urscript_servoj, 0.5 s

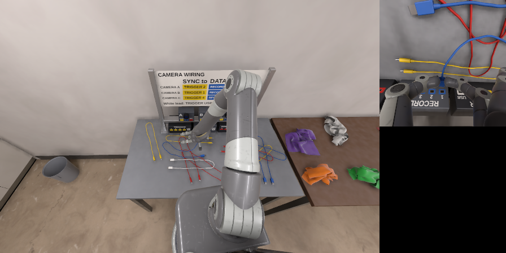R joints 17 58 19 116 -147 26 40, 609 -3 61, 41 -3 -91, 12 99 2, 8, tips 0 -18 159, 30 124 157, 0 13 160, -30 126 156. Torso joints 926. Base. Camera 14 144 989, 61 -9 -79, -14 -99 0
servoj([0.3040, 1.0175, 0.3402, 2.0269, -2.5679, 0.4511, 0.6957])
rq_move(242)
set_thumb([0.000, -0.018, 0.159])
set_index([0.030, 0.124, 0.157])
set_middle([0.000, 0.013, 0.160])
set_ring([-0.030, 0.126, 0.156])
set_torso([0.926])
set_base([0.000, 0.000, 0.0000])

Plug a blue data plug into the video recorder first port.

servoj([0.3055, 1.0705, 0.3349, 1.9450, -2.5909, 0.4246, 0.6681])
rq_move(255)
set_thumb([0.000, 0.002, 0.146])
set_middle([0.000, -0.016, 0.139])
set_ring([-0.030, 0.126, 0.155])
